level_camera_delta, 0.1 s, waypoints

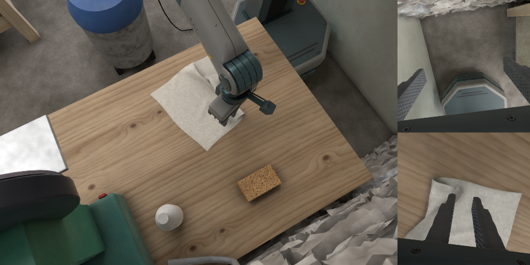R 71 719 261, -1 100 0, -69 -1 -72, 28. L 737 525 369, 0 100 0, -88 0 -47, 128. Camera 765, -2 96 29, 100 2 0

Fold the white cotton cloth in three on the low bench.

R500497500500501500500 L500500500500500500500
